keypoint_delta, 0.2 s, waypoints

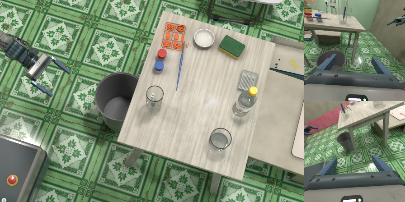R -63 1627 69, 19 55 81, 90 24 -37, 110. L -306 1663 671, 78 38 -50, -51 -9 -86, 110. Camera 2194, 4 94 34, 100 -4 0

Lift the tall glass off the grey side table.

R500522500500499499500499499 L500521500500499500500499500
